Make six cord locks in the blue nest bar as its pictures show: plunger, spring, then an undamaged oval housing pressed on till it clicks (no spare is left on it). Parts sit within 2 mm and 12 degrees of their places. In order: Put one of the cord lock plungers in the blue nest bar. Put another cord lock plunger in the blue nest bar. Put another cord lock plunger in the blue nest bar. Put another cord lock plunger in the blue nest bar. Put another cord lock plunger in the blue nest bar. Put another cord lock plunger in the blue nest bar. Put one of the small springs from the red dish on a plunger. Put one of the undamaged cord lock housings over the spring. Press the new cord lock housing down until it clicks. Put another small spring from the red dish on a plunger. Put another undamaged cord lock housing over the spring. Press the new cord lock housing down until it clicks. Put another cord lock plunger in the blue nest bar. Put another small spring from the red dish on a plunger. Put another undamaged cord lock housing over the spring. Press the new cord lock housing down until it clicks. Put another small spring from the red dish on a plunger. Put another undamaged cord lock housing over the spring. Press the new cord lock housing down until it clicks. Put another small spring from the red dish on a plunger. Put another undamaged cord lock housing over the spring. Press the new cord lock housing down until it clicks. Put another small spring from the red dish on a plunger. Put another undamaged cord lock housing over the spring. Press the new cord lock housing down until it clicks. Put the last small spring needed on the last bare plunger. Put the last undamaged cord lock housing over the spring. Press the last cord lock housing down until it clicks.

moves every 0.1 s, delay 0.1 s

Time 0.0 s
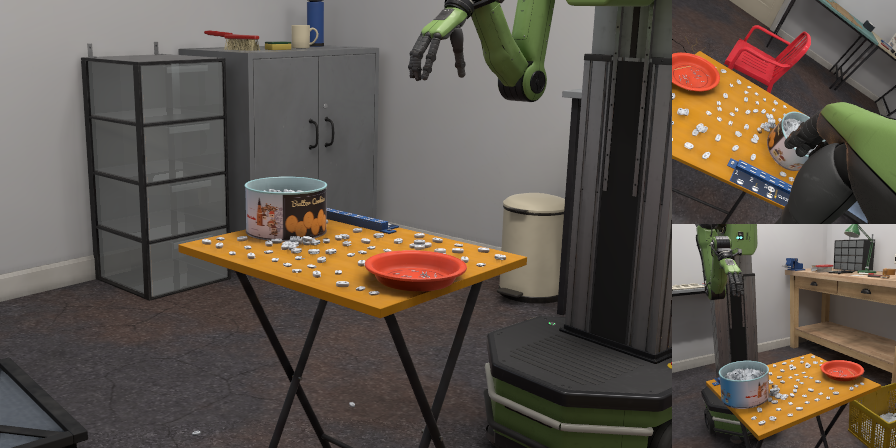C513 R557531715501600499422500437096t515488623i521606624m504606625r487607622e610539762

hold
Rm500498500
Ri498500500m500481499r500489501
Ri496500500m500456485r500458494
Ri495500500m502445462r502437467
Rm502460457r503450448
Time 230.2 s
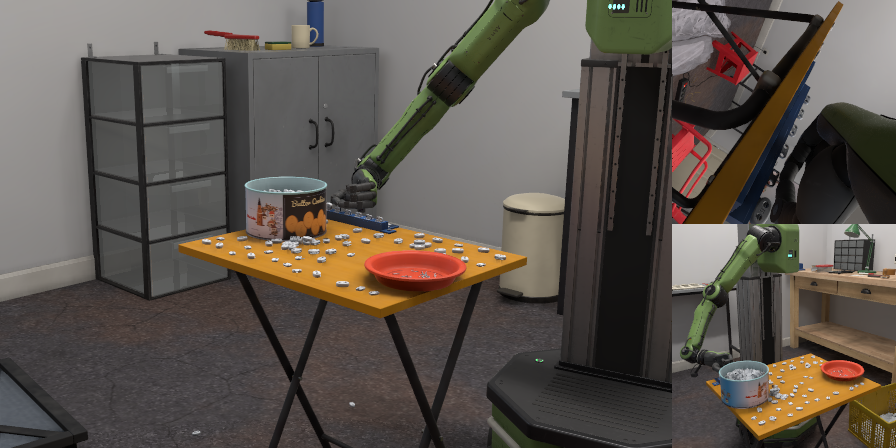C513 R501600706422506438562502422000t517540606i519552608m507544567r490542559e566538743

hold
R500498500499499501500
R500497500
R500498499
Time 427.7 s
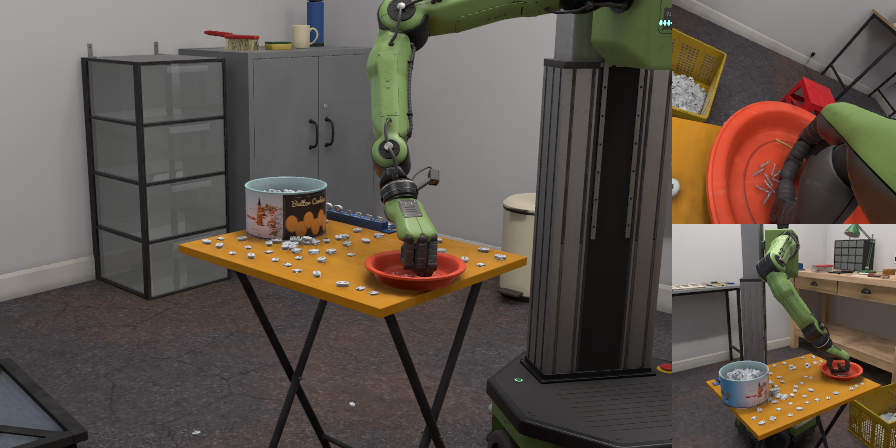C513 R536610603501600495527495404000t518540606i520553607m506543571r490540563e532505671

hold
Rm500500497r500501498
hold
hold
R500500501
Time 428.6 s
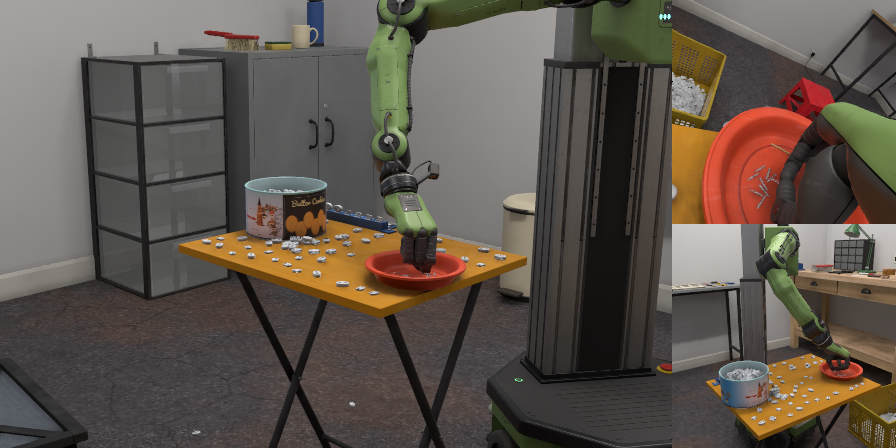C513 R536606603501600496527496404000t517540606i519552607m507543567r490541560e532502670

R501471501m500501499r500501499e499472495
R501473501499500500500e499475497
R500474502e500476498
R500474502e500477499
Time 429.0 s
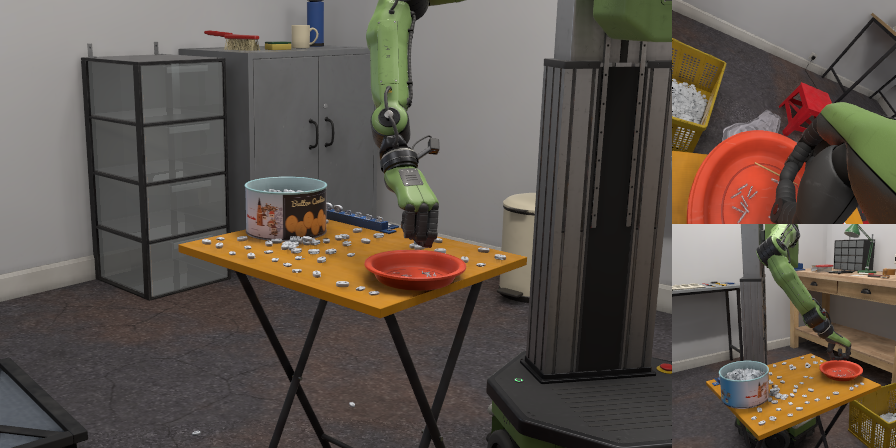C513 R536595603502600497528496404000t517540606i519552607m507544566r490542559e532491669

R500478502e501480503
R501486501e501488506
hold
hold
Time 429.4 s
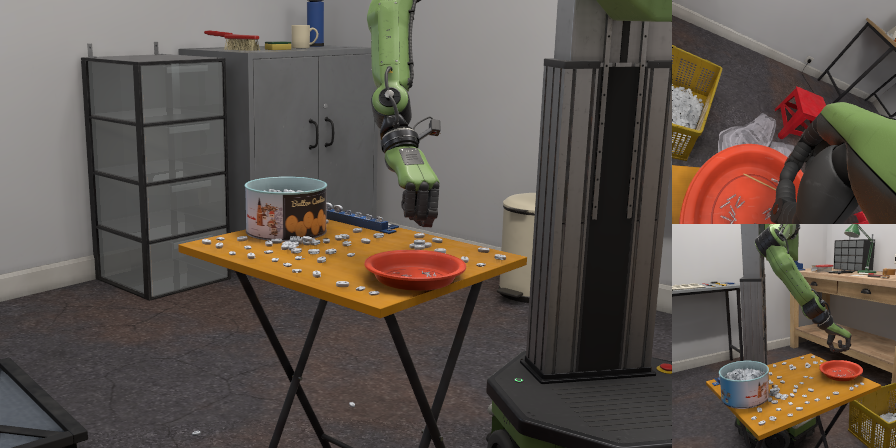C513 R536587603501600496528495404000t517540606i519552607m507544566r490542559e532483670

hold
R500500500
hold
B500500498
B500500490
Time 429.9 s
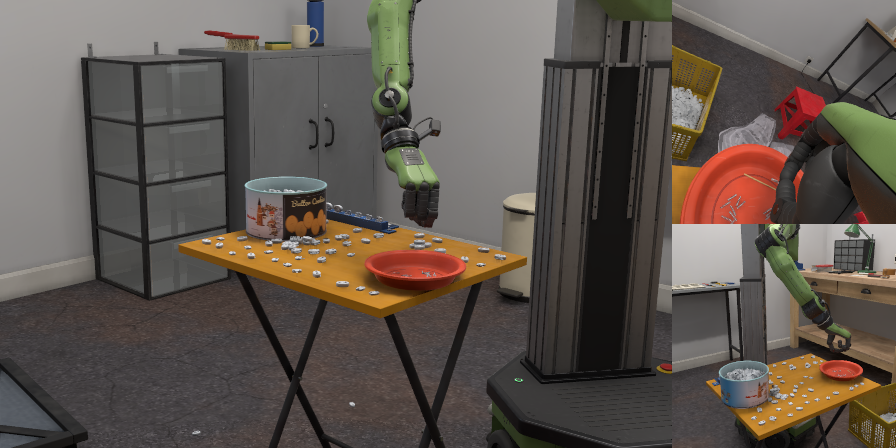C513 R536588603502600496528495404000t517540606i519552607m507544566r490542559e532483671

B500500478
R499500501 B500500464
B500500453
B500500443
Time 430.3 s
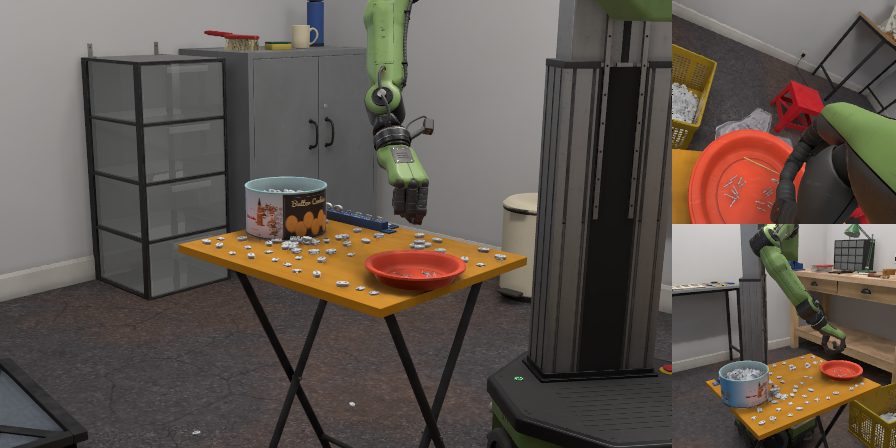C513 R531588610501600496522496403000t517540606i519552607m507544566r490542559e531483678

B500500436
R500500500 B500500429
B500500424
R500500501 B500500421
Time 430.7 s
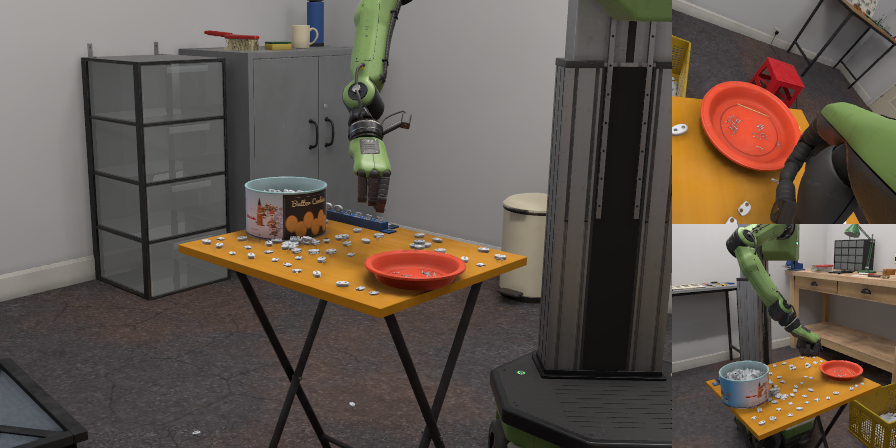C513 R517588634500600495504495400000t517540606i519552607m507544566r490542559e530483701

B500500421
B500500423
B500500427
B500500433
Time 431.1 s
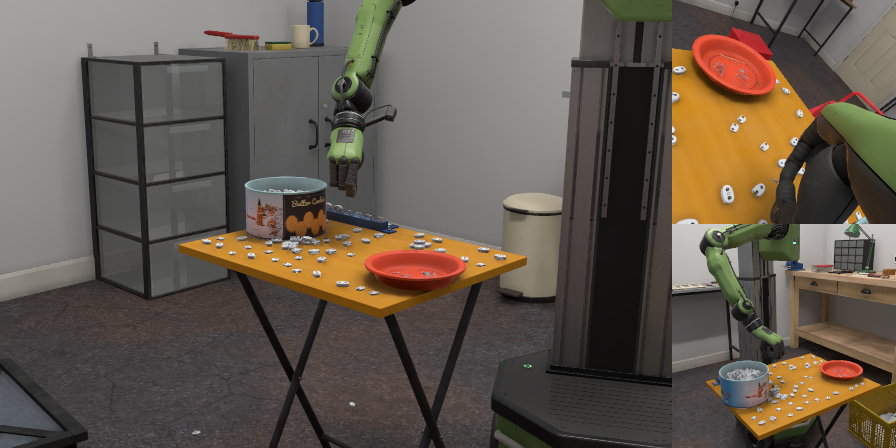C513 R507588668499600495481495402000t517540606i519552607m507544566r490542559e535483729

B500500440
R500499499 B500500449
B500500459
B500500472
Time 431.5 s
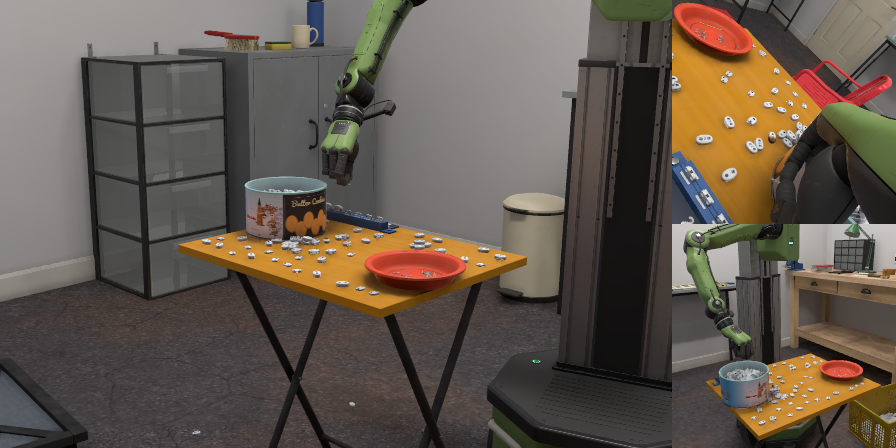C513 R505588694499600495463495407000t517540606i519552607m507544566r490542559e543483750

B500500484
R501499498
hold
hold
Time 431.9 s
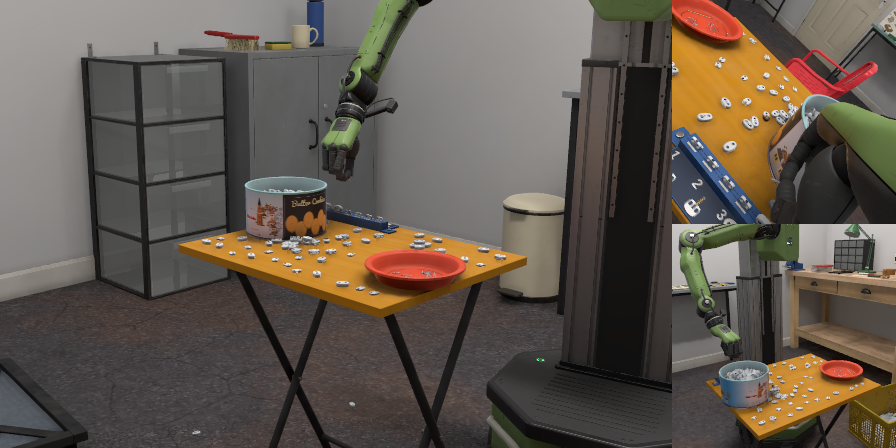C513 R505588703498600496458495409000t517540606i519552607m507544566r490542559e546483756

R500500500
hold
hold
R501501500500499501500
R502502501499497502500
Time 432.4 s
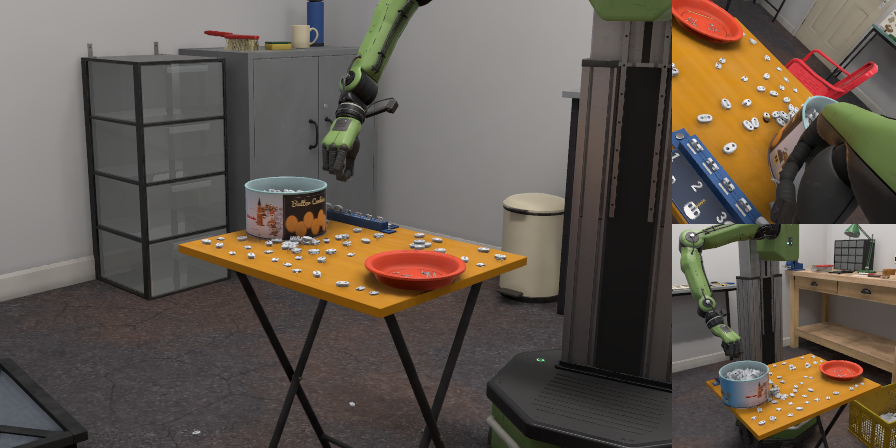C513 R505588702498600496458495409000t517540606i519552607m507544566r490542559e546483756

R502503502499495503500
R503503503498494504500
R503504503498492505500
R503505504497491506500
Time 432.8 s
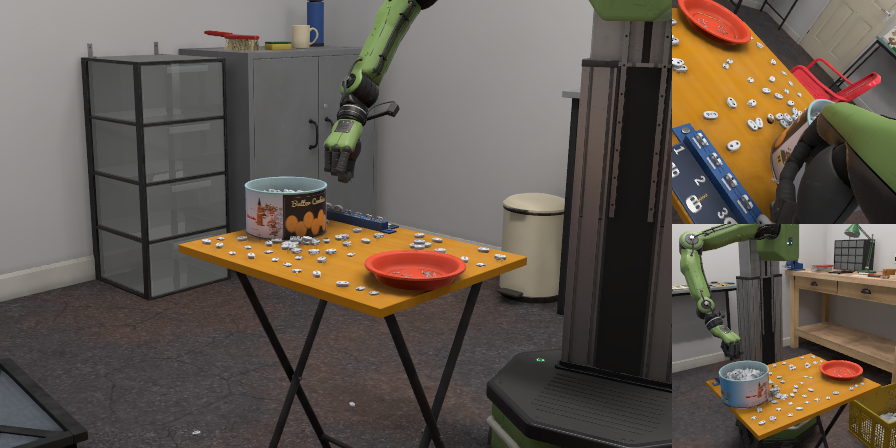C513 R506589703495600494464492407000t517540606i519552607m507544566r490542559e548485757

R502505503497491507500
R501504502497492507500
R500504501497492508500
R500504501497491508500
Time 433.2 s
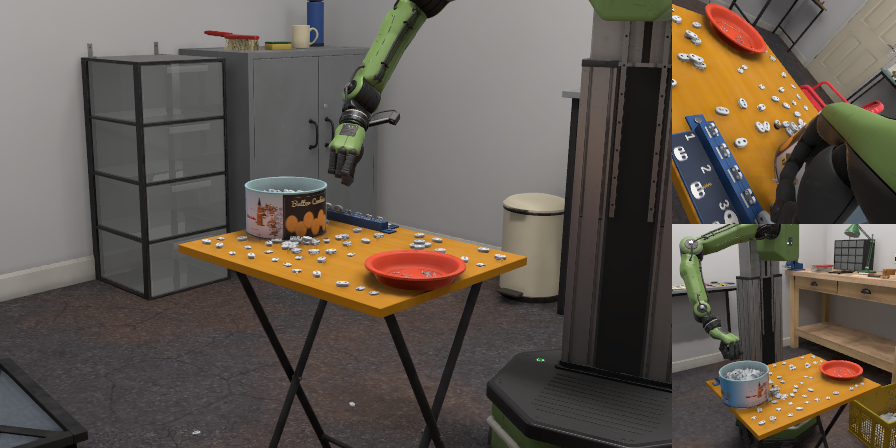C513 R506591704486598489478486404000t517540606i519552607m507544566r490542559e552490759

R499503501497491509500
R498503500496492509500
R498502499496493510500
R499502499496493510500
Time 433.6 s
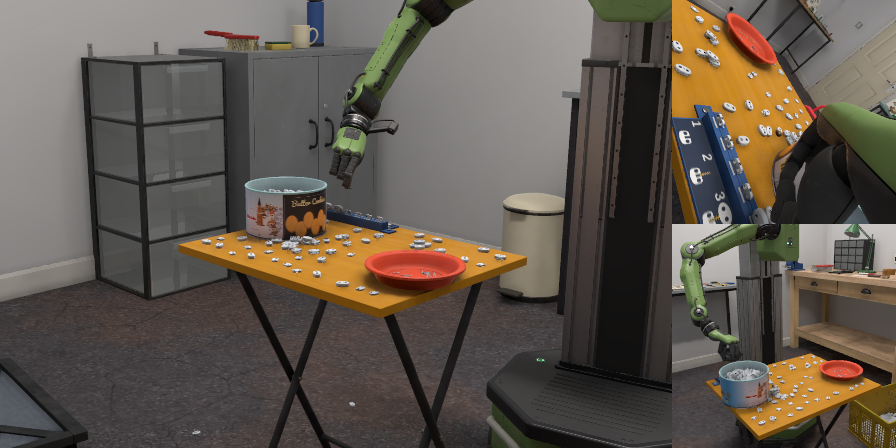C513 R505592704475595481492479403000t517540606i519552607m507544566r490542559e555495760

R499501500497492511500
R498502499497492511500
R498502499496493511500
R498501499496493511500
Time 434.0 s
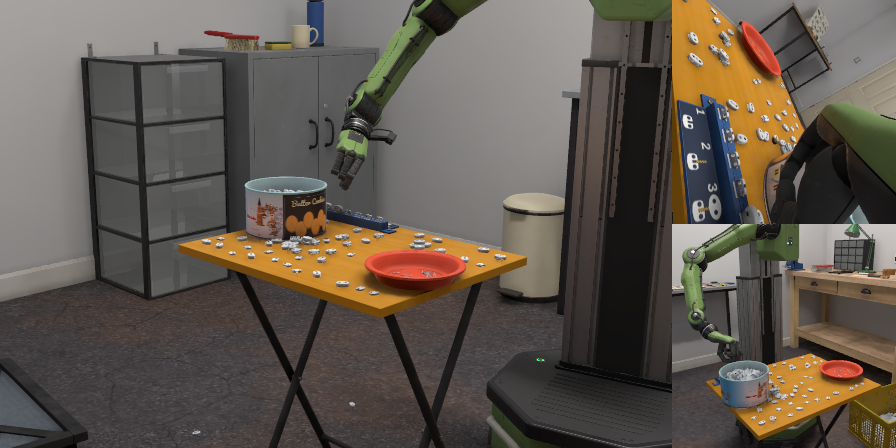C513 R504593703463589473507474404000t517540606i519552607m507544566r490542559e559500759

R499500499496493511500
R499500499496493512500
R499500499497493512500
R499500499497494512500
